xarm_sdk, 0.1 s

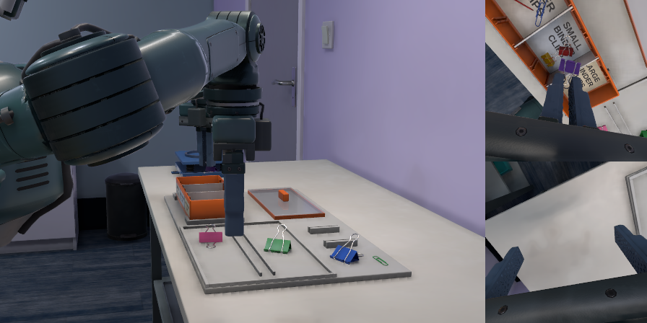R 393 -136 958, 0 0 -100, 0 100 0, 110. L 351 431 920, 1 0 -100, 83 -56 1, 8. Base. Camera 377 -887 1157, 4 98 -18, 100 -4 0
right.set_servo_cartesian([393.2, -136.2, 958.3, 179.8, 0.0, -180.0])
right.set_gripper_position(850)
left.set_servo_cartesian([350.9, 431.1, 920.4, 179.5, 0.0, 56.0])
left.set_gripper_position(64)
base.move(0.0, 0.0, 0.0)

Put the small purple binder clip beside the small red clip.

right.set_servo_cartesian([393.4, -136.3, 958.3, 179.8, 0.0, -180.0])
left.set_servo_cartesian([343.0, 455.2, 904.0, 179.8, -0.2, 56.0])
left.set_gripper_position(45)
base.move(-0.1, 0.0, 0.0)
